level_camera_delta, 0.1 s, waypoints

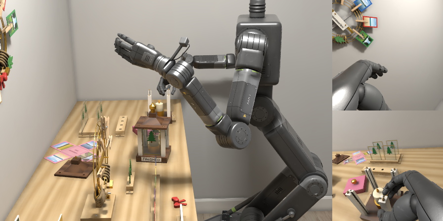R -2 624 2148, 0 67 -74, -100 -1 -2, 30, tips 15 24 124, 23 69 125, 6 70 125, -10 40 66, -21 39 59. L -113 260 1529, -36 -18 92, 85 36 40, 96, tips 15 12 123, 21 -106 124, 4 -106 125, -13 -107 122, -28 -104 102. Base. Camera 752, -1 32 95, 100 2 0

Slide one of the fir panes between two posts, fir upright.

R499455501500501500505t500497500i500503500m500502500r500500500l500500500 L499500499500500500500 B500500500
